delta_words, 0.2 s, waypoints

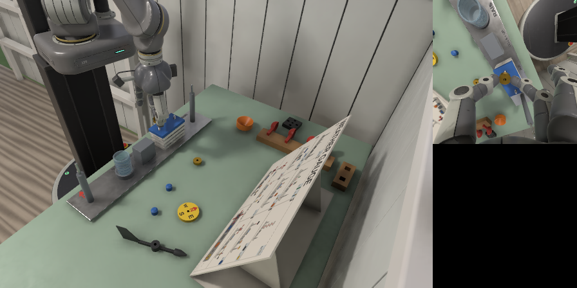R -151 535 698, 0 100 -1, -41 1 91, 21, tips 0 -23 175, 30 95 176, 0 21 178, -30 95 176. Base. Camera 665, 3 68 74, 100 -4 0

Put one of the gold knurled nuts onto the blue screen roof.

R left 1 down 12 away 1 tipaway 0 close 15t500509497i500499501m500486495r500500500
